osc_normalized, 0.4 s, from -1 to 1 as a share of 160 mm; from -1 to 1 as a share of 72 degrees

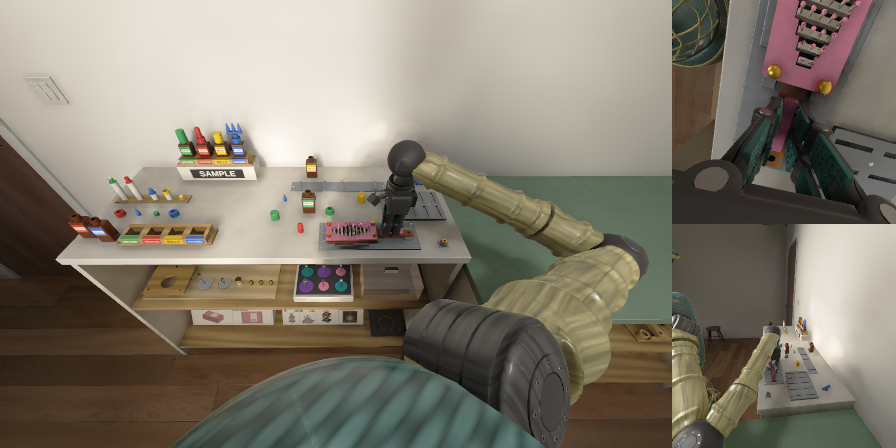R 398 -530 41, 0 1 -100, 75 -66 0, 15. Base. Head -42 45. Camera 111 -55 592, 52 -47 -71, -67 -75 0

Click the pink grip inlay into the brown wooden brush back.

[0.000, 0.003, -0.051, 0.000, 0.000, 0.000, 0.89, 0.000, 0.000, 0.000, 0.000, 0.000]
